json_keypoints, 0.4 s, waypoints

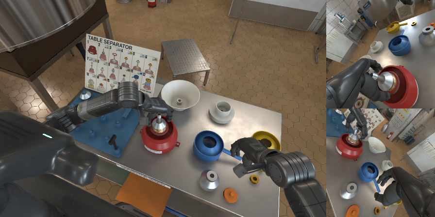R 398 -329 194, 1 0 -100, 86 50 1, 26, tips 15 26 124, 24 67 125, 7 67 125, -10 41 66, -21 40 59. L 470 -3 139, 0 1 -100, -71 70 1, 69, tips 14 -5 125, 24 -88 126, 6 -89 125, -10 -40 66, -21 -39 59. Base. Camera 62 -188 810, 56 23 -79, 39 -92 1
{"right": {"points": [397.3, -328.8, 314.0, 378.3, -340.4, 193.9, 417.8, -317.3, 194.2], "thumb": [14.8, 26.5, 124.2], "index": [23.8, 67.5, 125.1], "middle": [6.6, 67.1, 124.9], "ring": [-9.6, 40.5, 65.6], "little": [-21.5, 39.6, 59.2]}, "left": {"points": [469.4, -5.0, 259.3, 438.4, 27.7, 139.6, 501.5, -34.6, 139.0], "thumb": [14.5, -4.7, 124.7], "index": [23.7, -88.2, 125.7], "middle": [6.1, -88.5, 125.2], "ring": [-9.6, -40.4, 66.0], "little": [-21.1, -39.1, 59.3]}, "base": [0.0, 0.0, 0.000]}

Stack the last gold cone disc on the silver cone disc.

{"right": {"points": [397.4, -329.3, 313.9, 378.2, -341.0, 193.8, 418.1, -317.7, 194.0], "thumb": [14.5, 26.7, 123.8], "index": [24.6, 68.5, 125.2], "middle": [6.6, 67.2, 124.7], "ring": [-9.6, 40.5, 64.8], "little": [-21.2, 39.5, 58.6]}, "left": {"points": [466.2, 10.0, 328.1, 435.1, 42.8, 208.5, 498.1, -19.6, 207.8], "thumb": [14.5, -5.4, 124.7], "index": [23.6, -88.4, 125.7], "middle": [6.1, -88.7, 125.2], "ring": [-9.6, -40.4, 66.1], "little": [-20.7, -39.2, 59.5]}, "base": [-0.1, 0.0, 0.000]}
